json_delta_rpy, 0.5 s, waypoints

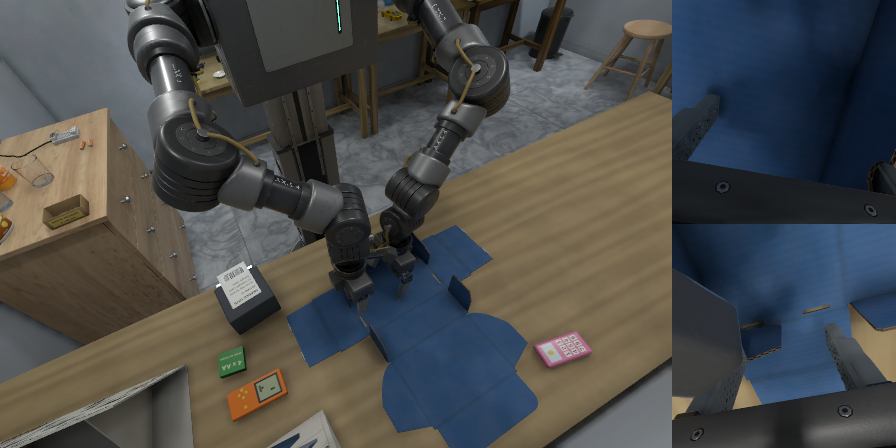R 506 -119 81, -3 -1 -100, 100 1 -3, 71. L 470 -6 16, 1 -17 -98, -100 -5 0, 109. Base. Camera 849 -246 762, -62 20 -76, 43 89 -11

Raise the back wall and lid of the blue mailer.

{"right": {"position": {"x": 77.3, "y": -0.8, "z": 15.0}, "rotation": {"roll": 0.3, "pitch": -1.5, "yaw": -0.6}, "grip": 1.00}, "left": {"position": {"x": 1.3, "y": -0.2, "z": -7.9}, "rotation": {"roll": 0.0, "pitch": 0.1, "yaw": 0.0}}, "base": {"forward": 0.3, "left": 0.0, "turn_left": 0.0}}
